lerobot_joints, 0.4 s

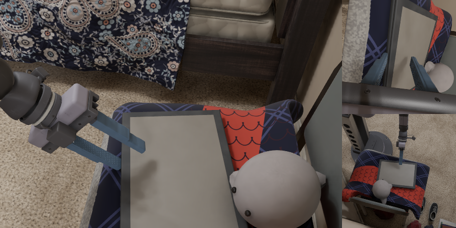R joints 12 65 114 -114 45 89, 424 -257 585, 16 -70 -70, 15 -68 72, 56. Torso joints 667. Camera -19 -375 1146, 71 6 -70, 13 -99 5
{"j1.pos": 11.7, "j2.pos": 64.9, "j3.pos": 113.7, "j4.pos": -113.6, "j5.pos": 45.4, "j6.pos": 88.8, "grip.pos": 44, "t1.pos": 667.2}

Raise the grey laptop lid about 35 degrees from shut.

{"j1.pos": 13.7, "j2.pos": 63.8, "j3.pos": 114.5, "j4.pos": -116.3, "j5.pos": 44.4, "j6.pos": 90.5, "grip.pos": 44, "t1.pos": 667.2}
